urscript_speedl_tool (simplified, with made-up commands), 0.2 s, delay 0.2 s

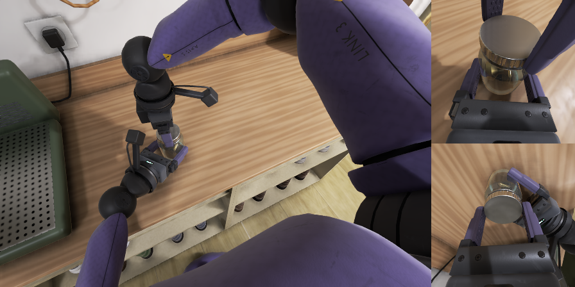R -106 371 274, 0 100 0, 20 0 -98, 52. L -107 432 271, 40 28 87, 91 -1 -42, 59. Camera 460, 0 84 54, 100 0 0

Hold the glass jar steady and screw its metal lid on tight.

right: speedl(in_tool([0.004, 0.005, -0.012, -0.01, 0.01, -0.14]), a=5)
right: rq_move(0)
left: speedl(in_tool([-0.001, 0.003, -0.002, -0.10, -0.01, -0.02]), a=5)
left: rq_move(0)
